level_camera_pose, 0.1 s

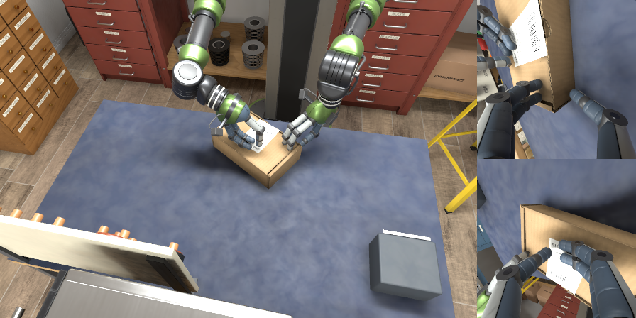R 11 680 517, 45 87 -21, -79 50 36, 11, tips 0 -16 145, 12 12 145, -12 12 145. L 127 708 529, -56 76 -34, 65 66 39, 42, tips 0 29 145, 12 -29 147, -12 -30 147. Base. Camera 764, -3 83 56, 100 4 0
R503670379545587479421550536011t500500500i500500500m500500500 L532677382444576466565566539042t500500500i500500500m500500500 B500500500

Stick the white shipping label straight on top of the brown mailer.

R501670378545587478422550538018i500508503m500506502 L532678382445576467565565539040t500499501i500502500m500503500
